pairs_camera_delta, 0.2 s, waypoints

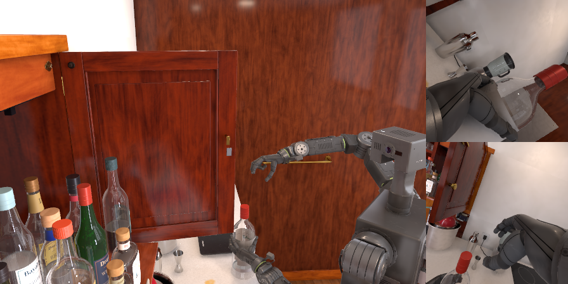R 194 135 1353, -49 86 -13, -86 -50 -8, 51, tips 12 8 104, 20 71 106, 5 71 105, -8 34 56, -18 33 50. L 125 395 1363, 2 -59 81, 100 1 -2, 81, tips 13 14 102, 18 -88 104, 4 -87 106, -10 -87 103, -24 -95 80. Camera 1888, 0 -95 -31

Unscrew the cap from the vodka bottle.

R: position x=-21 y=+17 z=+0 rotation rx=-2.5 ry=+7.4 rz=-9.0 grip=+1 thumb thumb_x=+0 thumb_y=+0 thumb_z=+0 index index_x=+0 index_y=-1 index_z=+0 middle middle_x=+0 middle_y=-1 middle_z=+0 ring ring_x=+0 ring_y=+0 ring_z=+0 little little_x=+1 little_y=+0 little_z=+0 | L: position x=-1 y=+0 z=+0 rotation rx=+0.0 ry=-0.1 rz=-0.2 grip=-7 thumb thumb_x=+0 thumb_y=-35 thumb_z=+4 index index_x=-1 index_y=+21 index_z=+3 middle middle_x=-1 middle_y=+9 middle_z=+0 ring ring_x=+0 ring_y=+8 ring_z=+2 little little_x=+0 little_y=-1 little_z=-1
